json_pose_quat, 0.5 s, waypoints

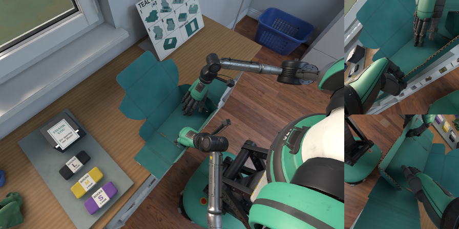R 422 -152 804, -1 -35 -94, 5 93 -35, 32, tips 56 104 74, 26 144 96, 5 159 95, -18 144 98, -40 123 85. L 337 65 811, -6 -1 -100, -100 4 5, 0, tips 14 -32 123, 20 -47 123, 5 -45 123, -12 -47 121, -28 -88 110. Base. Camera 248 318 1545, 27 -37 -89, -77 -64 3
{"right": {"position": [0.422, -0.152, 0.804], "rotation": [0.000, 0.024, 0.983, -0.180], "gripper": 0.032, "thumb": [0.056, 0.104, 0.074], "index": [0.026, 0.144, 0.096], "middle": [0.005, 0.159, 0.095], "ring": [-0.018, 0.144, 0.098], "little": [-0.040, 0.123, 0.085]}, "left": {"position": [0.337, 0.065, 0.811], "rotation": [0.023, 0.693, -0.720, -0.016], "gripper": 0.000, "thumb": [0.014, -0.032, 0.123], "index": [0.020, -0.047, 0.123], "middle": [0.005, -0.045, 0.123], "ring": [-0.012, -0.047, 0.121], "little": [-0.028, -0.088, 0.110]}, "base": [0.000, 0.000, 0.000]}

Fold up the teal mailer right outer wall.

{"right": {"position": [0.420, -0.158, 0.783], "rotation": [-0.006, 0.022, 0.980, -0.200], "gripper": 0.018, "thumb": [0.055, 0.104, 0.074], "index": [0.027, 0.143, 0.097], "middle": [0.004, 0.151, 0.106], "ring": [-0.018, 0.144, 0.097], "little": [-0.040, 0.122, 0.086]}, "left": {"position": [0.341, 0.060, 0.811], "rotation": [0.041, 0.684, -0.728, -0.034], "gripper": 0.011, "thumb": [0.014, -0.025, 0.123], "index": [0.020, -0.057, 0.124], "middle": [0.004, -0.054, 0.124], "ring": [-0.012, -0.055, 0.122], "little": [-0.028, -0.094, 0.108]}}
